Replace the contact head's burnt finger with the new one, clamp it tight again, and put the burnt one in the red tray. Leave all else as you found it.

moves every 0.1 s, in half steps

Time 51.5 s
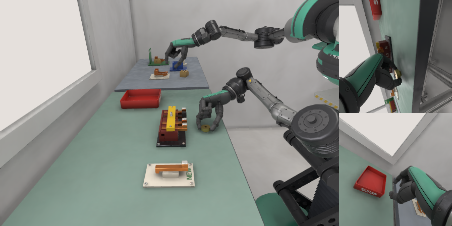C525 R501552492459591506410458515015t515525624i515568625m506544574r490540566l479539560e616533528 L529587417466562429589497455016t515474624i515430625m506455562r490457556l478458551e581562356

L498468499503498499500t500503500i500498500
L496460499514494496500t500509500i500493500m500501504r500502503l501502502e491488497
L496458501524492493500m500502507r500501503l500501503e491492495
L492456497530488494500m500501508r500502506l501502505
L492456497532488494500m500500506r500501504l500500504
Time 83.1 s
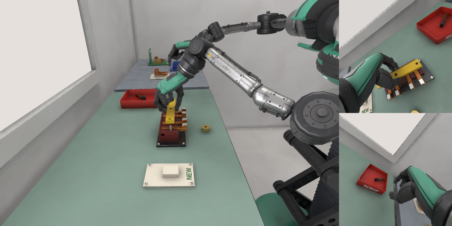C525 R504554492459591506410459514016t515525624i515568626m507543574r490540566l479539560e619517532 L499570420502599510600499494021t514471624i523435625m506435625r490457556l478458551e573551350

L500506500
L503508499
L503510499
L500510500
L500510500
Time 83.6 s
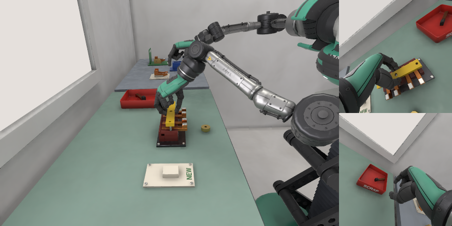C525 R504554492459591506410459514016t515525624i515568626m507543574r490540566l479539560e619517532 L498573420502599510600499494021t514471624i523435625m506435625r490457556l478458551e573552350

L500508500
hold
L501500498
Lt502486496
hold
hold
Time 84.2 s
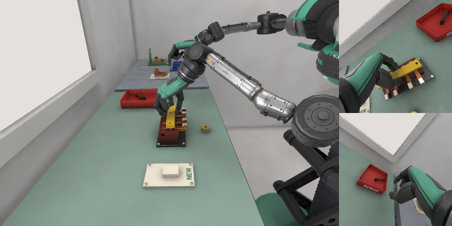C525 R504554492459591506410459514016t515525624i515568626m507543574r490540566l479539560e619517532 L499574420502599510600499494021t515471624i523435625m506435625r490457556l478458551e574553349

L500504500
L500508500
L502510501
L500508500e499498496
L500508500
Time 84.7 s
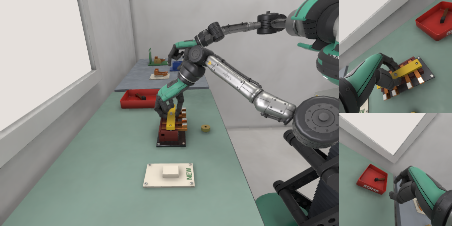C525 R504554492459591506410459514016t515525624i515568626m507543574r490540566l479539560e619517532 L499576420502599510600499494021t515471624i523435625m506435625r490457556l478458551e574553349

L501506498
hold
L500500500
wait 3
Lt501493498i499504499m500503499
L500498500t500499500i500500501m500501500
Lt500501500i500499500m500499500
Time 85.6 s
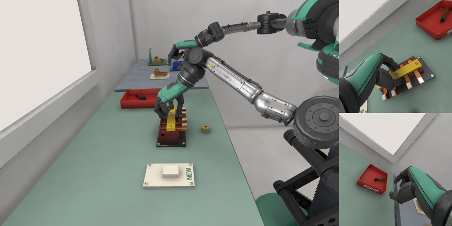C525 R504554492459591506410459514016t515525624i515568626m507543574r490540566l479539560e619516532 L498577420502599510600499494023t515473624i523435625m506435625r490457556l478458551e574553349

L500494500t500501500i500498500m500498500
L502480501t500501500i500498500m500497500
L504464499t500502500i500497500m500497500
R500498500 L518454496497504501500t500508500i500492500m500492500r500502504l500501503
L538452494496510501500t500510500i500491500m500491500
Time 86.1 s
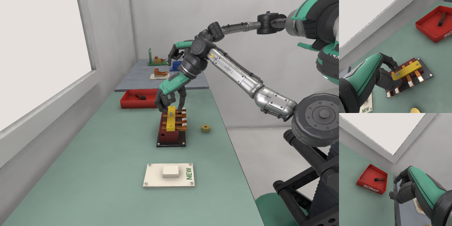C525 R504554492459591506410459514016t515525624i515568626m507543574r490540566l479539560e619516532 L501569419501600509600499492036t515479625i523428626m506428625r490458558l478459553e573552348

L565472491493518502500t500507500r500502507l501502506
L587494488492524504500i500497500r500500504l501500503e515518446
L597508484490528503500r500500504l500500503e520518439
L595514485491526501500l500500502e523520447
L576534489494522500500r500500502
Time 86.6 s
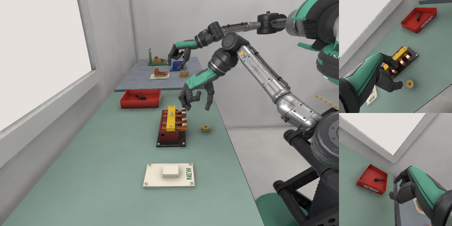C525 R504554491459591506410459514016t515525624i515568626m507543574r490540566l479539560e619517532 L523569416499600502596501472045t515484625i523423626m506423625r490459564l478460558e577556336

L551554493494514498500
L525556496496508499500r500501501l501500501
L509544499r500501501
L503524499l500501501
Ll500501501
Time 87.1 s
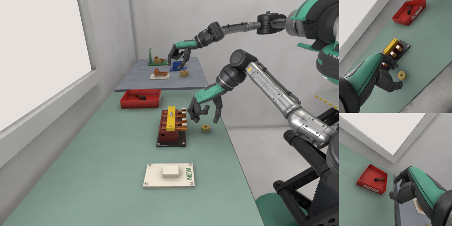C525 R504554492459591506410459514016t515525624i515568626m507543574r490540566l479539560e619517532 L528580415500600500594500467045t515484625i523423626m506423625r490460566l478461559e583561332

L500500500
hold
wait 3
L500512500
L501524503500498500500
L501528503
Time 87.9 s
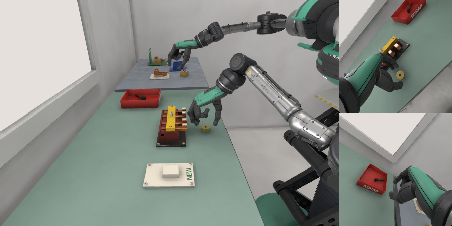C525 R504554492459591506410459514016t515525624i515568626m507543574r490540566l479539560e619517532 L528582415500600500594500467045t515484625i523423626m506423625r490460566l478461560e584562332

L499526502
L500524500
L502520501
L500512500
hold
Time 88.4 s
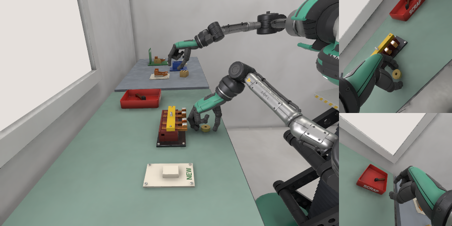C525 R504554492459591506410459514016t515525624i515568626m507543574r490540566l479539560e619517532 L528588415500600500595500467045t515484625i523423626m506423625r490460566l478461560e585563331

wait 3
Lt500494500i500505500m500505500
hold
Lt500495500i500506500m500505500
Lt500495500i500506500m500505500
Lt500496500i500506500m500505500
